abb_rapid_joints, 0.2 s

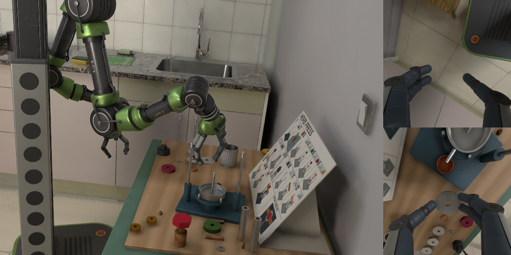R joints 42 7 117 31 -97 137, 435 -470 934, -2 0 -100, -98 -20 2, 40, tips 0 -29 145, 12 28 147, -12 29 147. L joints 3 -29 100 0 -97 0, 232 228 641, 25 1 -97, -97 -5 -25, 59, tips 0 39 145, 12 -37 146, -12 -37 146. Torso joints 627. Base. Camera 5 -1633 1500, 28 89 -35, 96 -27 9
T_ROB_R: MoveAbsJ [42.4,7.0,116.5,31.0,-96.8,137.4], vmax, fine, tool0;
T_ROB_R: g_MoveTo 40.5;
T_ROB_R: Set_thumb [0.0,-29.0,144.9];
T_ROB_R: Set_index [11.5,28.4,146.5];
T_ROB_R: Set_middle [-11.5,28.7,146.6];
T_ROB_L: MoveAbsJ [2.6,-28.6,99.6,0.0,-96.7,0.1], vmax, fine, tool0;
T_ROB_L: g_MoveTo 59.5;
T_ROB_L: Set_thumb [0.0,39.2,145.2];
T_ROB_L: Set_index [11.5,-37.4,146.5];
T_ROB_L: Set_middle [-11.5,-37.4,146.5];
Set_torso [627.0];
Set_base [0.0,0.0,0.0];

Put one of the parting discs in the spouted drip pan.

T_ROB_R: MoveAbsJ [47.8,15.1,111.4,33.6,-101.7,135.3], vmax, fine, tool0;
T_ROB_R: g_MoveTo 25.6;
T_ROB_R: Set_thumb [0.0,-21.4,143.3];
T_ROB_R: Set_index [11.5,21.7,145.3];
T_ROB_R: Set_middle [-11.5,22.1,145.5];
T_ROB_L: g_MoveTo 59.6;
T_ROB_L: Set_thumb [0.0,39.4,145.2];
T_ROB_L: Set_index [11.5,-37.8,146.5];
T_ROB_L: Set_middle [-11.5,-37.8,146.5];
Set_base [-0.1,-0.1,0.0];
